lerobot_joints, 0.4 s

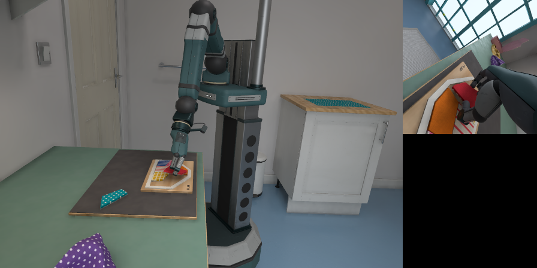R joints -46 52 109 -19 -24, 452 401 39, 22 -12 -97, 43 90 -2, 23, tips 17 20 107, 18 72 108, 6 44 63. Torso joints 702. Base. Camera 788 1168 434, -47 -83 -29, -88 48 5
{"j1.pos": -45.6, "j2.pos": 51.5, "j3.pos": 108.6, "j4.pos": -18.6, "j5.pos": -23.7, "grip.pos": 24, "thumb_x.pos": 16.7, "thumb_y.pos": 20.0, "thumb_z.pos": 106.9, "index_x.pos": 17.6, "index_y.pos": 72.2, "index_z.pos": 107.8, "middle_x.pos": 6.3, "middle_y.pos": 43.9, "middle_z.pos": 63.0, "t1.pos": 701.7, "forward.pos": 0.0, "left.pos": 0.0, "turn_left.pos": 0.0}

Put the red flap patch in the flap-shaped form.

{"j1.pos": -45.9, "j2.pos": 51.9, "j3.pos": 108.4, "j4.pos": -18.9, "j5.pos": -23.4, "grip.pos": 9, "thumb_x.pos": 17.5, "thumb_y.pos": 35.0, "thumb_z.pos": 102.2, "index_x.pos": 19.6, "index_y.pos": 57.1, "index_z.pos": 101.7, "middle_x.pos": 6.3, "middle_y.pos": 43.9, "middle_z.pos": 62.9, "t1.pos": 701.6, "forward.pos": 0.0, "left.pos": 0.0, "turn_left.pos": 0.0}
